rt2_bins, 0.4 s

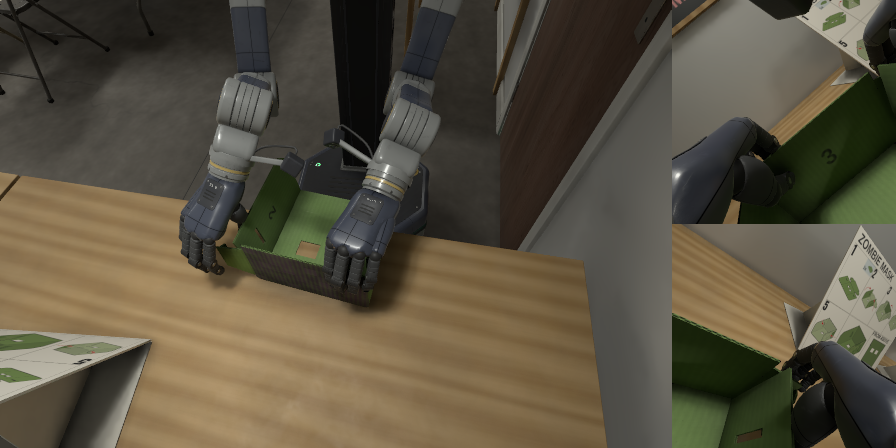R 648 -132 58, 13 -5 -99, 91 -39 14, 50, tips 15 10 124, 21 76 125, 4 75 125, -13 76 121, -28 77 109. L 680 59 81, 42 -15 -90, -84 31 -44, 0, tips 14 -41 123, 20 -55 124, 4 -52 124, -12 -51 122, -28 -52 109. Base. Camera 921 129 601, -54 -15 -83, -16 99 -7

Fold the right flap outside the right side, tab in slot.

0 118 132 127 127 129 98 143 127 132 128 128 128 128 128 129 128 128 128 128 128 128 128 128 128 128 128 128 128 255 133 124 125 128 123 132 128 127 129 128 128 128 128 128 128 128 128 128
